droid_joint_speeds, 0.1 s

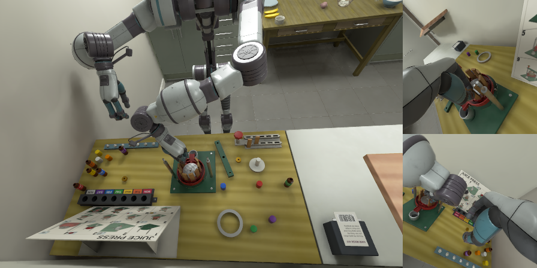R joints 40 68 -16 131 60 -89 43, 538 -351 360, 3 0 -100, 100 0 3, 41, tips 21 27 153, 34 89 154, 9 88 155. L joints 92 -2 -103 75 64 -108 139, 684 -144 161, 3 5 -100, -45 -89 -5, 0, tips 21 -48 153, 24 -70 155, 9 -55 79. Torso joints 570. Base. Camera 1045 53 899, -55 -12 -82, -2 99 -13

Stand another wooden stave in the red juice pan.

[0.01, -0.01, -0.01, 0.00, 0.00, -0.01, 0.00, 0.66, 0.000, 0.000, 0.000, 0.000, 0.000, 0.000, 0.000, 0.000, 0.000, 0.02, 0.01, 0.02, 0.02, 0.01, -0.02, -0.01, 1.00, -0.006, 0.052, 0.020, -0.019, -0.054, 0.026, 0.000, 0.000, 0.000, 0.000, 0.000, 0.000, 0.00]
